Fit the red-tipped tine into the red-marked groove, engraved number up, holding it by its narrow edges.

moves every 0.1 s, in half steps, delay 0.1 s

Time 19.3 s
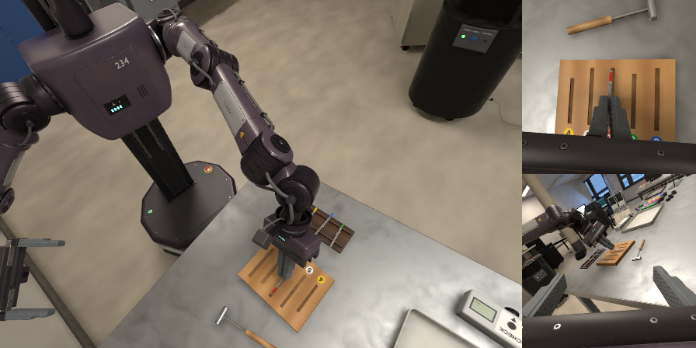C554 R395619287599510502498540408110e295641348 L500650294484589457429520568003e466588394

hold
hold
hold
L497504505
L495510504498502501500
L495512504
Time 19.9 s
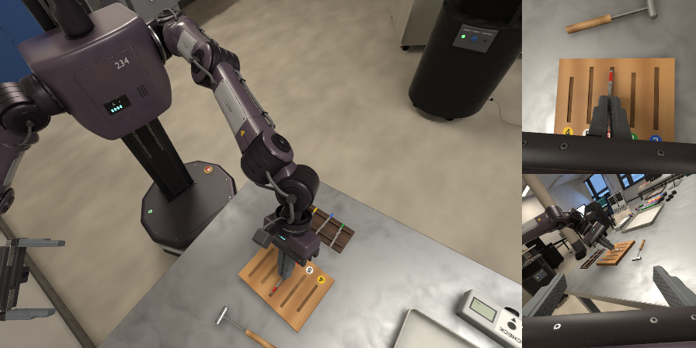C554 R395619287599510502498540408110e295641348 L500650294484589457429520568003e466587394

L498508504
L498504504
L497502505
L495500504
L495500504
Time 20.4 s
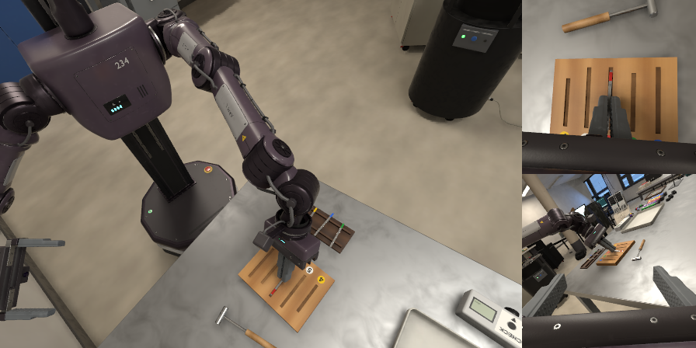C554 R395619287599510502498540408110e295641348 L499653294483588456430520568003e466589394

hold
L497498505497500500500
hold
hold
hold
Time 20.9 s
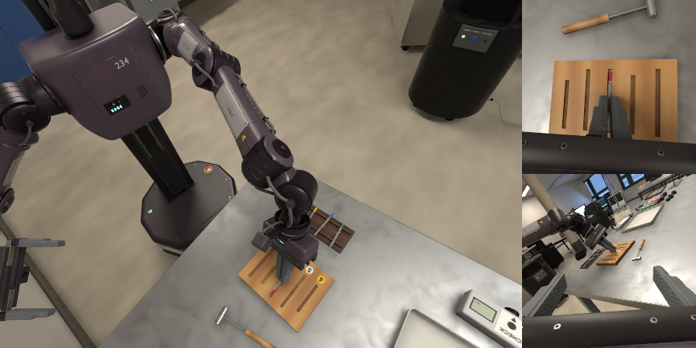C554 R395619287599510502498540408110e295641348 L499653293483588455430521568003e466589394

hold
L498496504
L498496504
hold
hold
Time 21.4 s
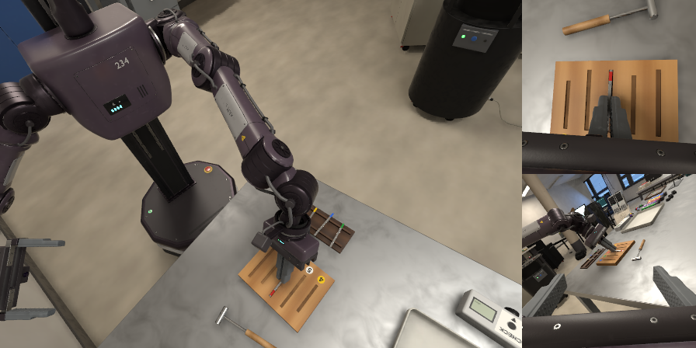C554 R395619287599510502498540408110e295641348 L499653293483588455430521568003e466589394

hold
L495498507
hold
L498498507500500500500
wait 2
L498498507500500500510
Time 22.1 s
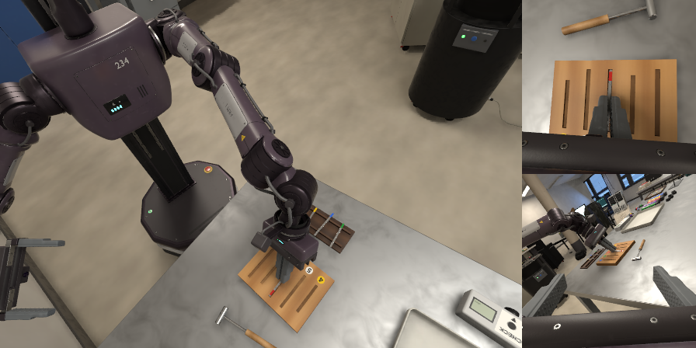C554 R395619287599510502498540408110e295641348 L499653293483588456430521568003e466589394

hold
hold
hold
hold
hold
L498496504
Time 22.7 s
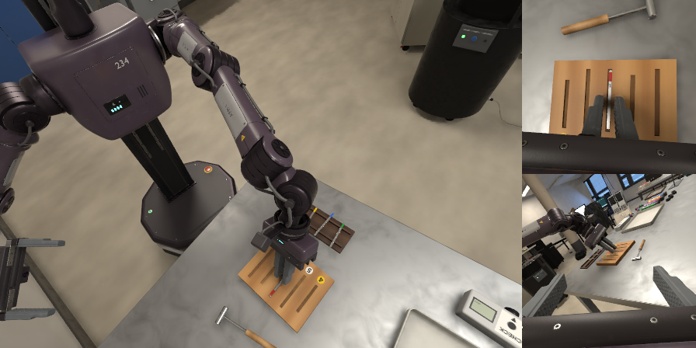C554 R395619287599510502498540408110e295641348 L499653293483588456430521568013e466589394

L500486506
L498476510
L499456517
L501442526
L504442529
